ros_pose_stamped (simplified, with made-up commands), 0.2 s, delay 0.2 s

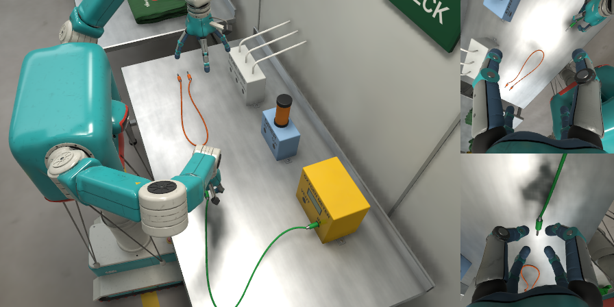R 372 -220 79, -2 18 -98, -78 61 13, 39, tips 0 -26 123, 26 0 123, 0 26 123, -26 0 123. L 419 16 425, 0 0 -100, 0 -100 0, 126, tips 0 73 123, 73 0 123, 0 -73 123, -73 0 123. Base. Camera 327 -851 1107, 11 58 -80, 98 -20 -1
right_pose: {position: {x: 0.3718, y: -0.2202, z: 0.0794}, orientation: {x: -0.431, y: 0.898, z: 0.086, w: 0.033}}
right_gripper: {position: 0.0385}
right_thumb: {thumb_x: 0.0000, thumb_y: -0.0261, thumb_z: 0.1232}
right_index: {index_x: 0.0259, index_y: 0.0000, index_z: 0.1232}
right_middle: {middle_x: 0.0000, middle_y: 0.0258, middle_z: 0.1229}
right_ring: {ring_x: -0.0258, ring_y: 0.0000, ring_z: 0.1227}
left_pose: {position: {x: 0.4191, y: 0.0164, z: 0.4249}, orientation: {x: 1.000, y: 0.000, z: -0.001, w: 0.000}}
left_gripper: {position: 0.1261}
left_thumb: {thumb_x: 0.0000, thumb_y: 0.0727, thumb_z: 0.1231}
left_index: {index_x: 0.0728, index_y: 0.0000, index_z: 0.1231}
left_middle: {middle_x: 0.0000, middle_y: -0.0728, middle_z: 0.1231}
left_ring: {ring_x: -0.0728, ring_y: 0.0000, ring_z: 0.1231}
base: {forward: 0.0000, left: 0.0000, turn_left: 0.000}

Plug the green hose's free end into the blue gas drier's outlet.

right_pose: {position: {x: 0.3687, y: -0.2185, z: 0.0435}, orientation: {x: -0.391, y: 0.918, z: 0.054, w: 0.024}}
right_gripper: {position: 0.0383}
right_thumb: {thumb_x: 0.0000, thumb_y: -0.0260, thumb_z: 0.1231}
right_index: {index_x: 0.0265, index_y: 0.0000, index_z: 0.1232}
right_middle: {middle_x: 0.0000, middle_y: 0.0257, middle_z: 0.1230}
right_ring: {ring_x: -0.0256, ring_y: 0.0000, ring_z: 0.1228}
left_pose: {position: {x: 0.4192, y: 0.0164, z: 0.4248}, orientation: {x: 1.000, y: 0.000, z: 0.000, w: 0.000}}
